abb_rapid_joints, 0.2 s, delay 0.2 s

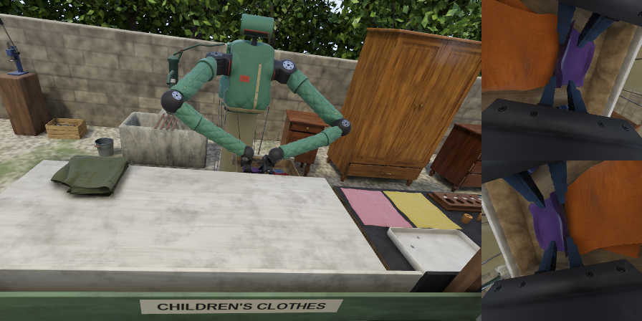R joints 76 26 -121 108 100 -50 -16, 473 20 730, -48 22 -85, 87 1 -49, 20. L joints 53 45 -93 112 87 -72 -23, 473 102 731, -48 -23 -85, -87 0 49, 23. Torso joints 762. Base. Camera 1838 -256 1565, -86 14 -48, 9 99 12
T_ROB_R: MoveAbsJ [76.3,26.3,-121.3,108.3,99.9,-50.3,-15.7], vmax, fine, tool0;
T_ROB_R: g_MoveTo 20.5;
T_ROB_L: MoveAbsJ [53.2,44.7,-92.6,112.4,86.6,-72.5,-22.6], vmax, fine, tool0;
T_ROB_L: g_MoveTo 22.8;
Set_torso [762.1];
Set_base [0.0,0.0,0.0];

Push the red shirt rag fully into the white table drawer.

T_ROB_R: MoveAbsJ [80.0,27.8,-120.6,111.6,98.9,-51.7,-13.4], vmax, fine, tool0;
T_ROB_R: g_MoveTo 26.5;
T_ROB_L: MoveAbsJ [55.6,46.7,-91.2,115.5,86.4,-73.9,-21.5], vmax, fine, tool0;
T_ROB_L: g_MoveTo 23.8;
